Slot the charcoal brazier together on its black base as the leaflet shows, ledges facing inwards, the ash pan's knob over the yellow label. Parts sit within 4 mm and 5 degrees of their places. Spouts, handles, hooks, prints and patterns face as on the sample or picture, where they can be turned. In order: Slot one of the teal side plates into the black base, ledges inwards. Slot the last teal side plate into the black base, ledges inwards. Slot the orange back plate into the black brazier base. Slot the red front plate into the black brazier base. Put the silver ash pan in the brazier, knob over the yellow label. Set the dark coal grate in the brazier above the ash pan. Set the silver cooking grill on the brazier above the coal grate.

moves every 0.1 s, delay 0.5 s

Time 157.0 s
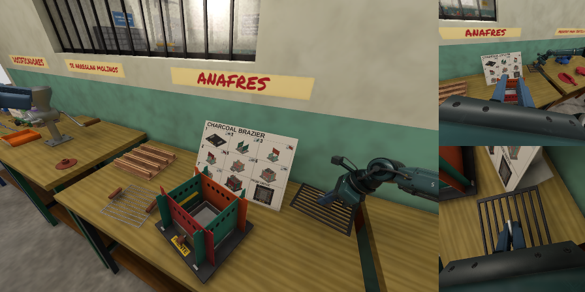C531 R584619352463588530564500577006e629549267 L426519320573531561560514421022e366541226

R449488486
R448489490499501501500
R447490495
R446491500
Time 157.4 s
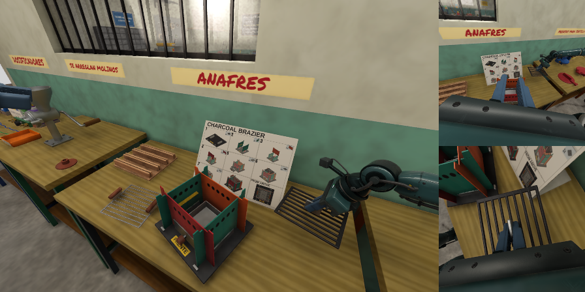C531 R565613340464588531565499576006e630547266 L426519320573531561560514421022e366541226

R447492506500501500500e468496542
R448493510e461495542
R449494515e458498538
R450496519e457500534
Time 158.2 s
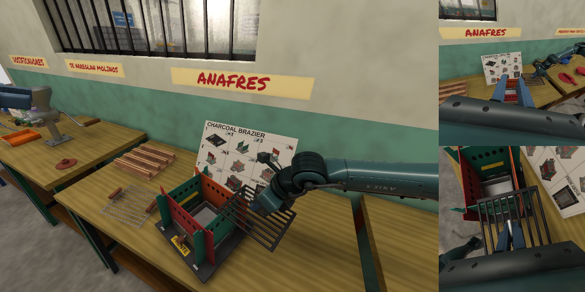C531 R520605338465588532567500574006e607545296 L426519320573531561560514421022e366541226

R466502526
R476503520
R488503512
R495503506
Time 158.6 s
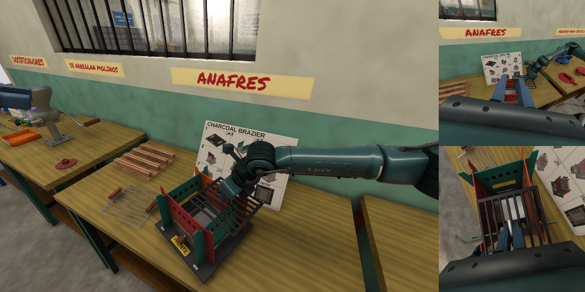C531 R499605348465588532568500573006e586545308 L426519320573531561560514421022e366541226

hold
hold
hold
hold
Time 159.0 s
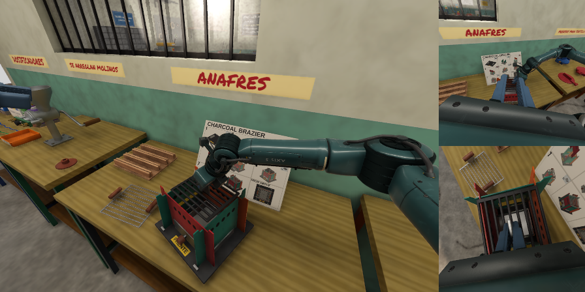C531 R485606358466588533568500573006e573548312 L426519320573531561560514421022e366541226

hold
hold
R501498500
hold
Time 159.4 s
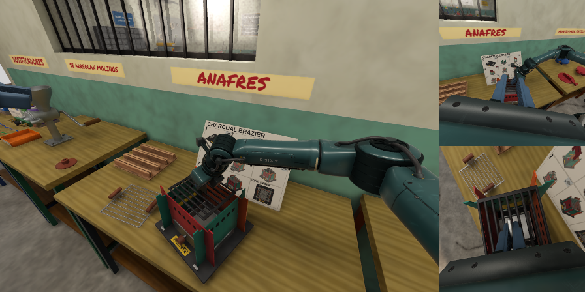C531 R485607359465588533568500573006e572548312 L426519320573531561560514421022e366541226

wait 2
R499506500
R499513500
R499516500501501500500
R500514500
R500514499500500500500
R500515499
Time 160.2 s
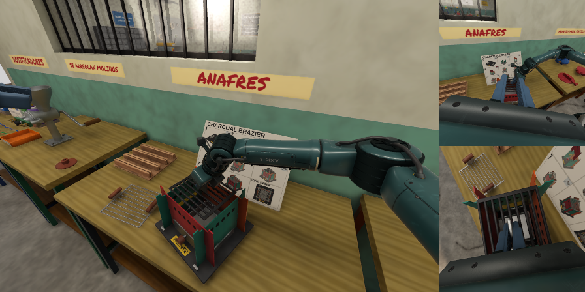C531 R485608360465588533568500573006e572549312 L426519320573531561560514421022e366541226

R500520499
R500524499
R500525499
R500523500
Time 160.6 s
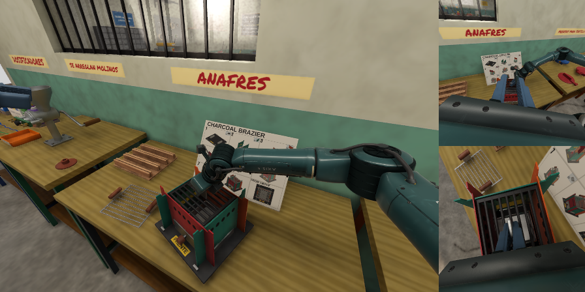C531 R484615360466588534569499572006e571552312 L426519320573531561560514421022e366541226

R500518500
R501512500
R501508499
R500505499
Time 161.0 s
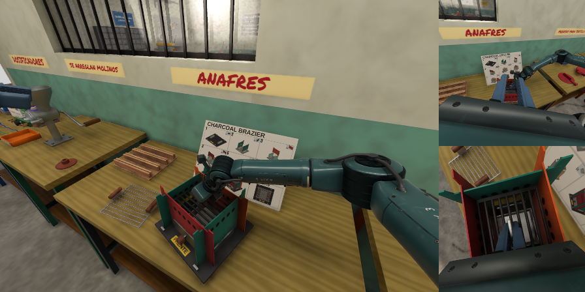C531 R484625359465588534569499573006e570558312 L426519320573531561560514421022e366541226

hold
R500502500
hold
hold
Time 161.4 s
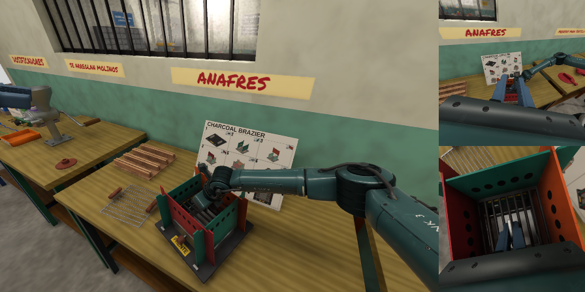C531 R484632359465588534569499573006e569562311 L426519320573531561560514421022e366541226

R500499500
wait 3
R500500500500500500519
hold
hold
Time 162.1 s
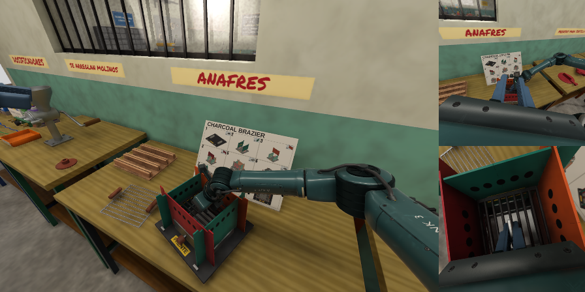C531 R484632359465588533569500573006e569562311 L426519320573531561560514421022e366541226

hold
hold
hold
R500497500
R500488500
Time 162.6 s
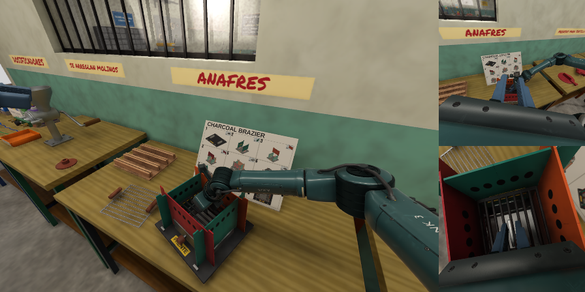C531 R484632360465588533569500573025e569562311 L426519320573531561560514421022e366541226

R500478500
R500471500
R500465500
R500459500
R505457498
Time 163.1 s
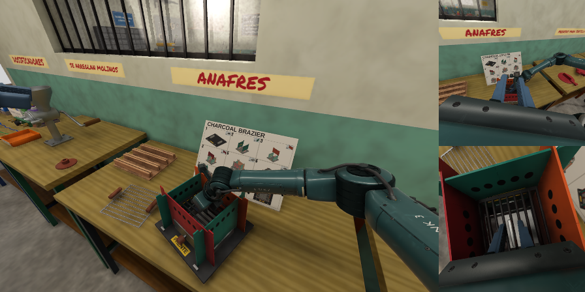C531 R484630359465588533569500573025e569561311 L426519320573531561560514421022e366541226

R518460492501498501500
R529464487502496502500
R535468484503495503500e545484487
R537470482503495504500e547486481
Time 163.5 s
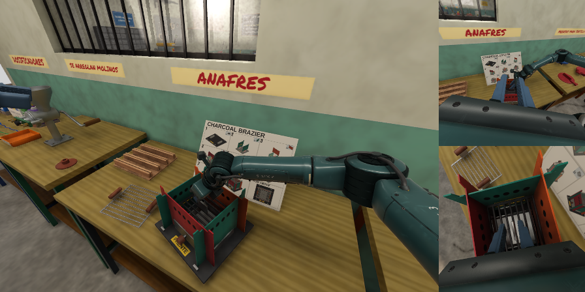C531 R484615359465588534569499573025e572553312 L426519320573531561560514421022e366541226

R538472482502496504500e546487477
R538472482502495503500e544490474
R538472482503495503500
R538472482502495504500
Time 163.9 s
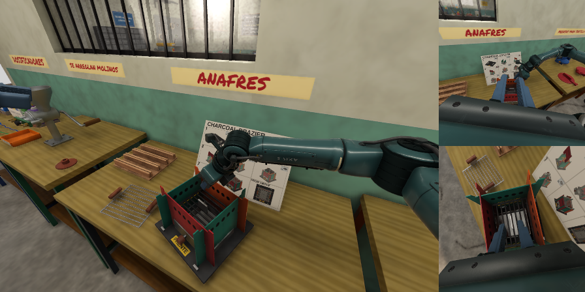C531 R495598354461585535565499576025e586545308 L426519320573531561560514421022e366541226

R539473482502495504500
R539472482502495504500
R539473481502495503500
R539474481502495503500
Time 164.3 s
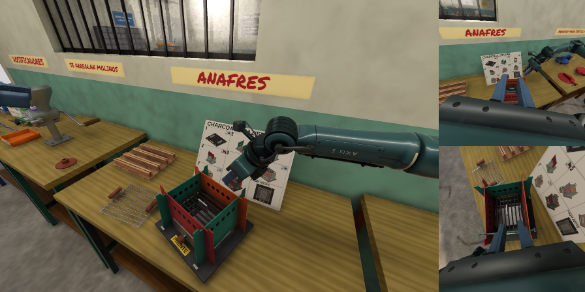C531 R512585346454582535560499580025e606540297 L426518320573531561560514421022e366541226

R539474482502495504500
R539474482502495504500
R540474482502495504500
R540474481502495504500
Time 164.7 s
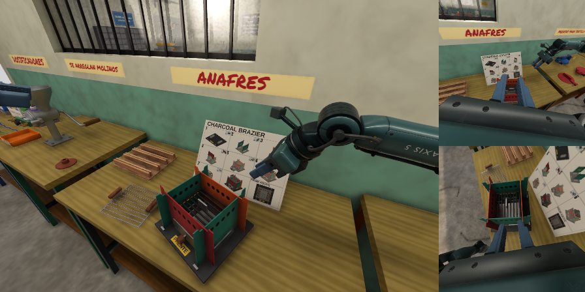C531 R529573338447578534554500584025e622540280 L426519320573531561560514421022e366541226

R540475481502495504500
R540476482502495505500
R541477482501495505500
R538480482501495504500
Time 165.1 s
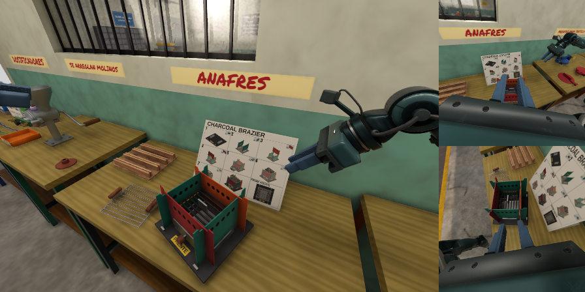C531 R546561330440573533548500588025e631541261 L426519320573531561560514421022e366541226

R530486486501496503500
R520493491501498502500
R511499495500499501500
R506501498
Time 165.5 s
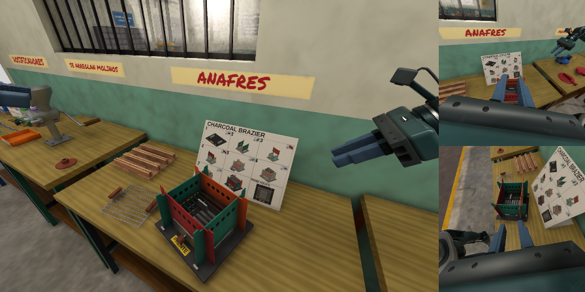C531 R564551321433568530541500591025e635543245 L426519320573531561560514421022e366541226

hold
hold
hold
hold
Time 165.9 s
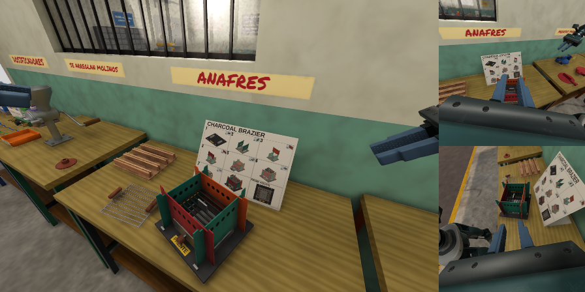C531 R573547317429565528538500593025e635544237 L426519320573531561560514421022e366541226

hold
R500501500
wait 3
L500512509498498501524
L500525518497495502500
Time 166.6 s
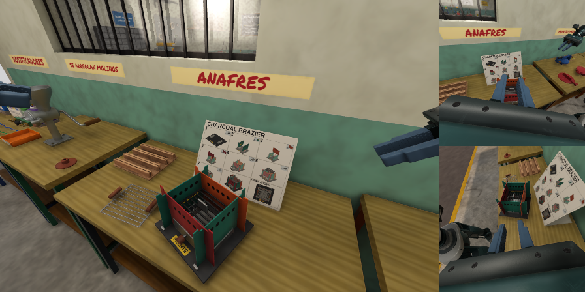C531 R574547317429565528537501593025e636544237 L426519320573531561560514421022e366541226

L501537524496493503500
L501546527495492503500
L501549528495492503500
L501549527495492503500
L501549526495492503500
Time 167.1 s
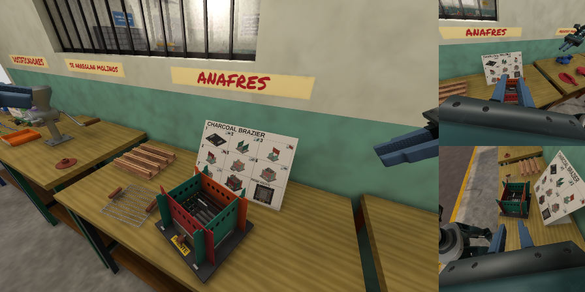C531 R574547317429565528538501593025e635544237 L426522322571533562562513422032e366542228

L501549526495493503500
L500549526495493503500
L500549526495492502500
L501549525495492502500e504511523
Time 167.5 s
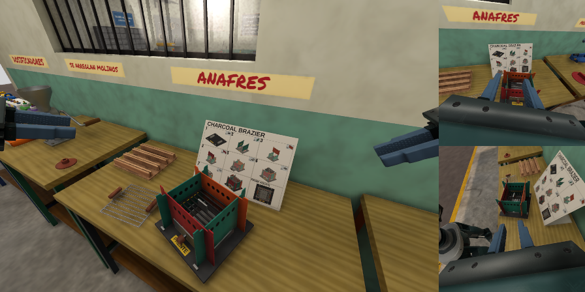C531 R574547317430565528538501593025e635544237 L426542334562541567570511429046e366544233

L501549525495493502500e505510524
L501549525495493502500e507515525
L501550525495493502500e509518526
L500550525495493502500
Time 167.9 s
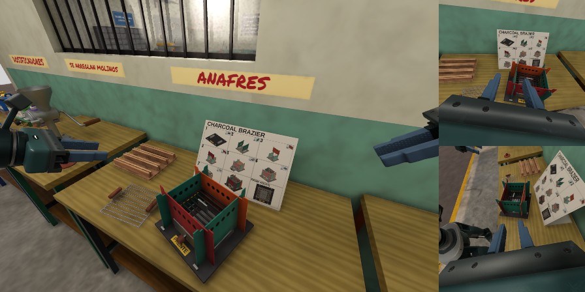C531 R574547317430565528538501593025e635544237 L427564346552549570577509436046e367549242

L500550524495493502500
L501550524495493502500
L501549524495493502500
L500550524495493501500
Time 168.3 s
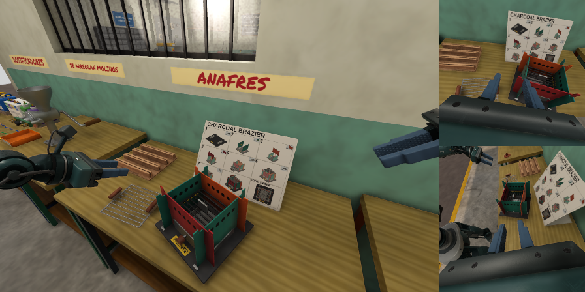C531 R574548317430565528538501593025e635544237 L427587357543556571583506444046e370555253

L500550523495493501500
L500550522495493501500e524519526
L501548521495494501500
L500539518496495501500
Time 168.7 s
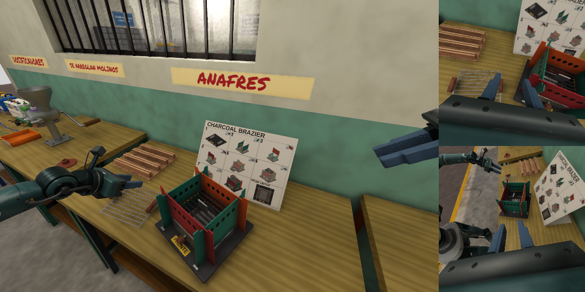C531 R574548317430565528538501593025e635544237 L428609368534562570588505452046e377565265

L500531512497496501500
L499519507
L499510503500499500500
hold
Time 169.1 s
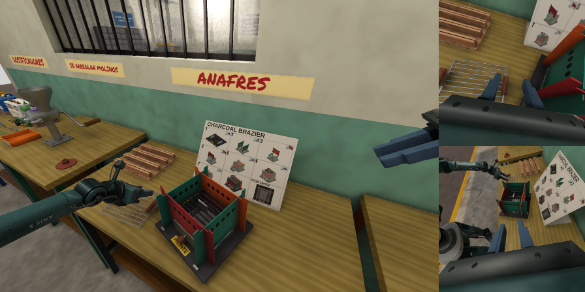C531 R574548317430565528538501593025e636544237 L428631378527568568592503461046e387574275

hold
hold
hold
L501509500
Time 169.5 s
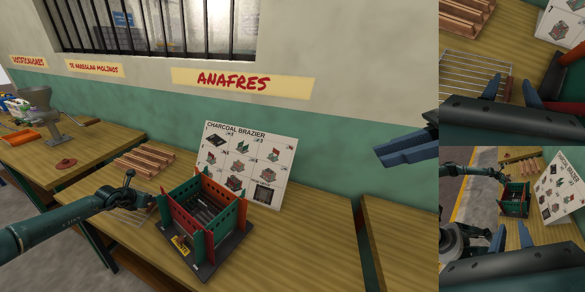C531 R574548317430565528538501593025e635544237 L428643383523571567594503465046e393578279

L502519501
L502523500
L500520500
L500517500
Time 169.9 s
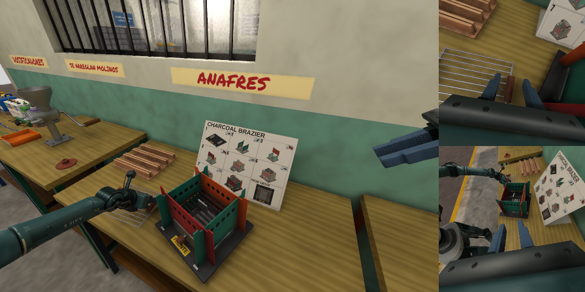C531 R574548317429565528538501593025e635544237 L428643383523571567594502466046e393578279

L499513500
L500507500
hold
hold
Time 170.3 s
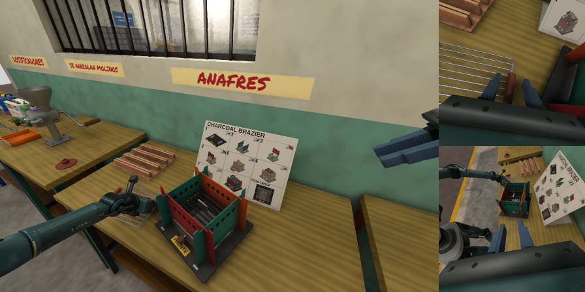C531 R574548317429565528538501593025e635544237 L428652383523571567594502465046e397582280

L500500500500500500460
L500500500500500500460
L500500500500500500460
L500500500500500500467
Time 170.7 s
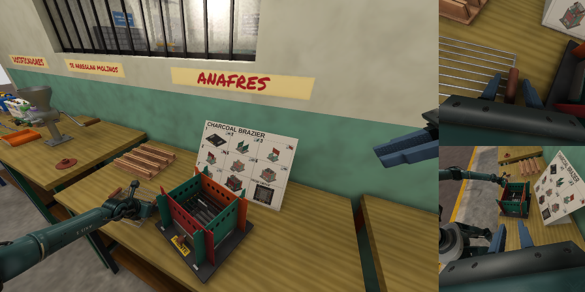C531 R574548317429565528538501593025e635544237 L428655383523571567594502465046e399584281

hold
hold
L500498500
L499487500
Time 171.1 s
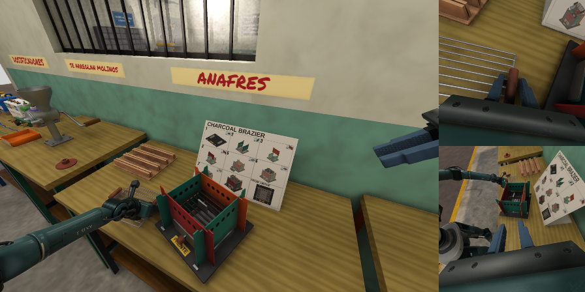C531 R574548317429565528538501593025e635544237 L428655383523571567594503465024e399584281

L498473502
L491460506
R500500500 L487453507
L486458507
L489467506
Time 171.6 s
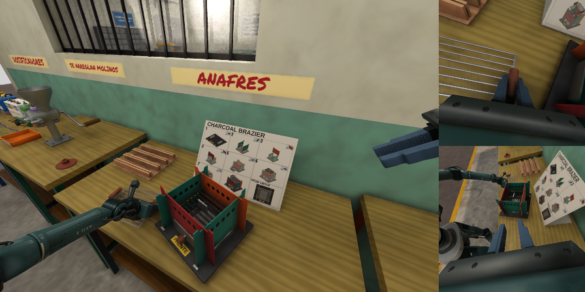C531 R574548317430565528538501593025e636544237 L428655383523571567594502465019e398583280

L493480504
L496488502
L498496501500500501500
L499498501
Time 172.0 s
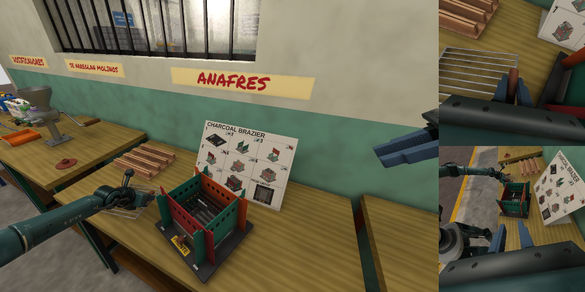C531 R574548317429565528537501593025e636544237 L424638385523571567594501466019e391575279

hold
L499499500501500502500
hold
hold
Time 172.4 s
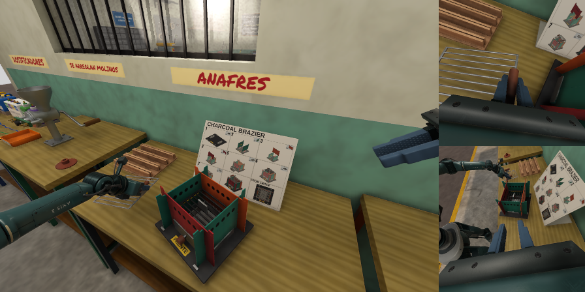C531 R574548317429565528538501593025e636544237 L422630386524571567594501466019e390573279

L501485499
L504470498
L511459495501502502500e490481498
L518456491501503502500e490480498
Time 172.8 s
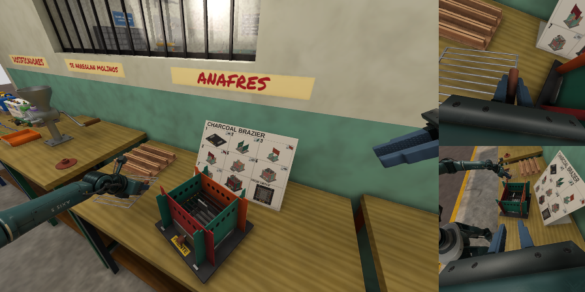C531 R574548317430565528538501593025e636544237 L422630386523571567594502466019e390573279

L525457488501504503500e492483498
L530462484501505503500e495488499
L536466482502506503500e498489502
L539471481502506503500e500491503
